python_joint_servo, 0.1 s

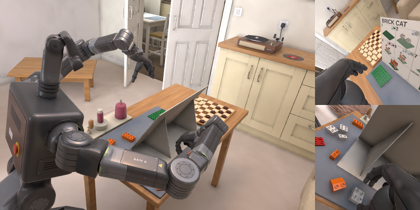R joints 91 47 -71 73 114 -87 -77, 563 -245 72, 0 0 -100, -20 98 0, 46, tips 15 16 124, 24 77 126, 6 78 125, -10 40 66, -21 39 59. L joints 122 32 -74 99 75 -98 64, 557 101 309, 0 0 -100, -100 0 0, 96, tips 15 12 123, 21 -106 124, 4 -106 125, -13 -107 122, -28 -104 102. Torso joints 131. Base. Camera -102 -798 785, 57 66 -49, 79 -61 8
right.servo_j([1.583, 0.816, -1.245, 1.276, 1.996, -1.517, -1.340])
right.gripper.move(0.046)
right.move_thumb(0.015, 0.016, 0.124)
right.move_index(0.024, 0.077, 0.126)
right.move_middle(0.006, 0.078, 0.125)
right.move_ring(-0.010, 0.040, 0.066)
right.move_little(-0.021, 0.039, 0.059)
left.servo_j([2.133, 0.553, -1.296, 1.732, 1.305, -1.706, 1.122])
left.gripper.move(0.096)
left.move_thumb(0.015, 0.012, 0.123)
left.move_index(0.021, -0.106, 0.124)
left.move_middle(0.004, -0.106, 0.125)
left.move_ring(-0.013, -0.107, 0.122)
left.move_little(-0.028, -0.104, 0.102)
torso.move(0.131)
base.move(0.000, 0.000, 0.000)

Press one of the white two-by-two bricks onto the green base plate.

right.servo_j([1.559, 0.814, -1.286, 1.272, 2.001, -1.465, -1.371])
right.move_index(0.024, 0.078, 0.126)
right.move_middle(0.007, 0.077, 0.125)
left.servo_j([2.135, 0.552, -1.295, 1.731, 1.306, -1.708, 1.121])
